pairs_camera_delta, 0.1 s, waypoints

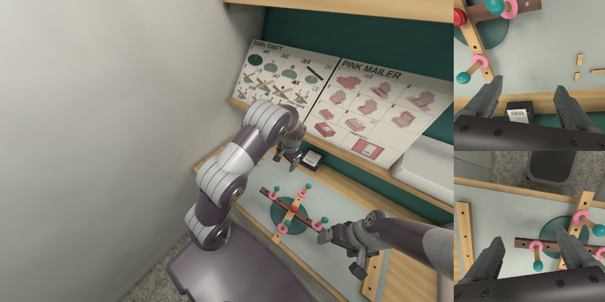R 363 318 508, 1 65 76, -92 -29 26, 80. L 285 56 739, 15 59 80, -50 -65 57, 80. Base. Camera 816, 0 -66 -75

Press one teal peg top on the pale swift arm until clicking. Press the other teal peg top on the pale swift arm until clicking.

done
